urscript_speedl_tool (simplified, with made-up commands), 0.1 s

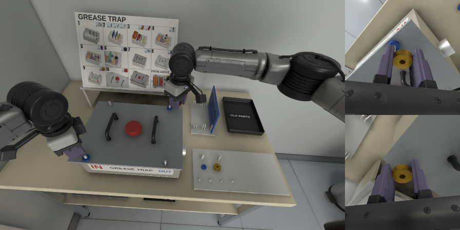R 42 406 426, 0 100 1, -66 1 -75, 28. L -253 408 226, 0 100 0, -55 0 84, 27. Base. Camera 615, 4 75 66, 100 -6 0

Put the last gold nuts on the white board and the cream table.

right: speedl(in_tool([0.263, -0.089, 0.001, 0.02, -0.02, 1.31]), a=5)
right: rq_move(255)
left: speedl(in_tool([0.122, 0.126, 0.000, 0.02, -0.03, 1.69]), a=5)
left: rq_move(255)
set_base([0.000, 0.000, 0.00])
